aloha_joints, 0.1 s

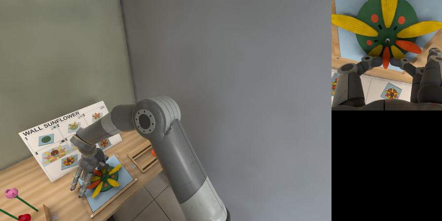R joints -24 41 32 94 -40 52 -93, 471 467 36, 5 13 -99, -82 57 4, 17, tips 0 -22 158, 30 114 166, 0 18 161, -30 112 167. Torso joints 687. Base. Camera 27 146 751, 80 -10 -60, -13 -99 0
[-0.417, 0.724, 0.567, 1.638, -0.692, 0.911, -1.624, 0.11, 0.000, -0.022, 0.158, 0.030, 0.114, 0.166, 0.000, 0.018, 0.161, -0.030, 0.112, 0.167, 0.687, 0.000, 0.000, 0.000]

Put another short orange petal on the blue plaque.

[-0.417, 0.724, 0.567, 1.638, -0.692, 0.911, -1.624, 0.19, 0.000, -0.027, 0.158, 0.030, 0.121, 0.160, 0.000, 0.025, 0.161, -0.030, 0.120, 0.161, 0.687, 0.000, 0.000, 0.000]
